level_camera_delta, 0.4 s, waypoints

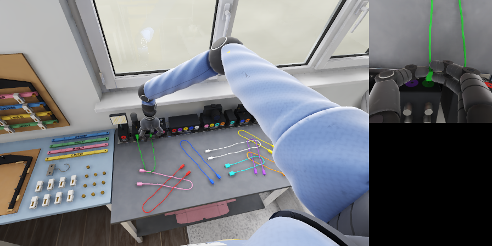R -177 913 675, -6 100 -7, -97 -8 -24, 3, tips 0 -15 158, 15 7 160, -15 13 161. Base. Head -16 49. Camera 962, 3 75 66, 100 -4 0

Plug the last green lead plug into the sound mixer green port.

R498500512500500500497t500519488i500484490m500483490 B501501500
